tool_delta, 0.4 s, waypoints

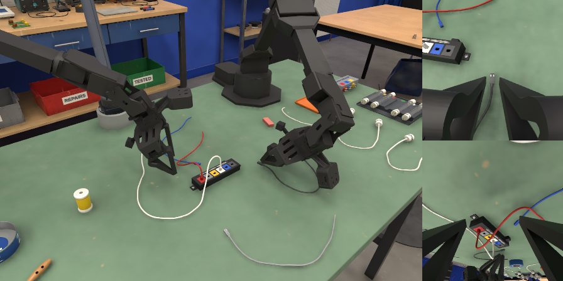R -79 415 534, 46 89 4, -17 5 98, 66. L 141 446 583, -52 76 40, 68 8 73, 16. Camera 1268, 1 56 83, 100 -1 0

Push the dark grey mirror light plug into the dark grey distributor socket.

R501500499501500500500 L501500503499501501499
